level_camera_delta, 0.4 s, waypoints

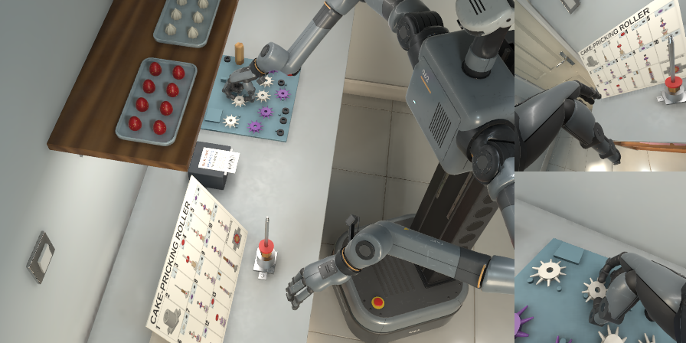R -47 1625 1385, -5 97 -23, -93 4 38, 17, tips 17 20 107, 26 64 109, 6 43 74, -13 40 67. L 150 1388 600, -1 100 -1, 96 1 28, 96, tips 17 13 122, 29 -106 123, 6 -107 125, -18 -107 121. Base. Camera 2437, 1 83 56, 100 -1 0

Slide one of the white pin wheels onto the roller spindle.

R501500500500500500494t501505500i500498499m500500496r500500496 L500500500 B500500500
